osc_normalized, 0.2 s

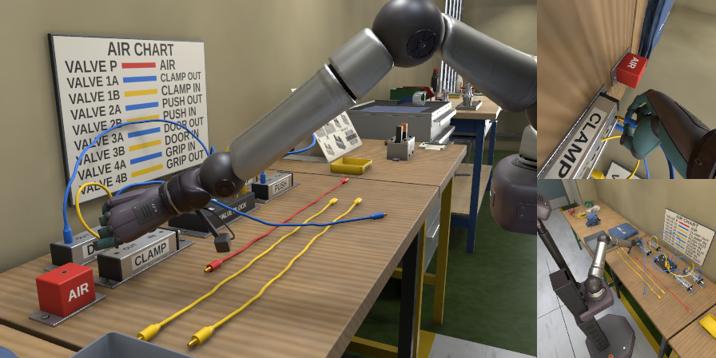R 737 401 72, 87 -23 -44, 21 97 -11, 1, tips 15 36 105, 19 59 108, 7 45 63, -10 43 55, -22 42 51. Base. Camera 126 967 366, 45 -86 -24, -89 -46 -2

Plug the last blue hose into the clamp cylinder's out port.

[0.001, -0.002, 0.028, 0.000, 0.000, 0.000, 1.00, -0.004, -0.039, 0.024, -0.008, 0.035, 0.031, 0.000, 0.006, -0.007, 0.000, 0.000, 0.000, 0.000, 0.000, 0.000, 0.000, 0.000, 0.000]
